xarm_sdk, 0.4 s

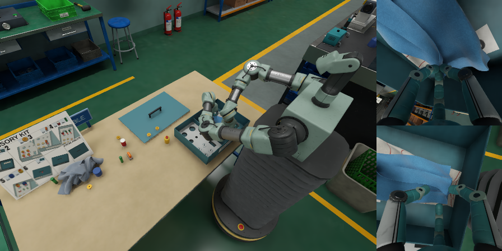R 365 -22 69, 0 -41 -91, -95 28 -12, 44, tips 0 -30 147, 26 15 147, -26 15 147. L 538 -62 38, 0 -41 -91, 25 88 -40, 0, tips 0 10 148, 6 -5 148, -5 -4 148. Base. Camera 18 794 1062, 42 -48 -77, -70 -71 5
right.set_servo_cartesian([364.6, -22.0, 68.6, -172.4, -22.8, -109.5])
right.set_gripper_position(266)
right.move_thumb(0.0, -30.1, 146.6)
right.move_index(26.0, 15.0, 146.9)
right.move_middle(-26.5, 15.0, 146.7)
left.set_servo_cartesian([537.7, -61.9, 37.8, -156.3, 5.8, 166.9])
left.set_gripper_position(0)
left.move_thumb(0.0, 10.1, 148.1)
left.move_index(5.7, -4.9, 148.3)
left.move_middle(-4.8, -3.6, 148.0)
base.move(0.0, 0.0, 0.0)

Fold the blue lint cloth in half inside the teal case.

right.set_servo_cartesian([364.7, -21.9, 68.7, -172.3, -22.8, -109.5])
right.set_gripper_position(268)
right.move_thumb(0.0, -31.0, 147.3)
right.move_index(26.3, 15.3, 147.0)
right.move_middle(-26.8, 15.1, 146.8)
left.set_servo_cartesian([540.7, -65.4, 49.0, -160.5, 4.8, 166.0])
left.set_gripper_position(32)
left.move_thumb(0.0, -5.3, 140.3)
left.move_index(-11.1, 6.5, 136.4)
left.move_middle(12.0, 6.6, 136.2)
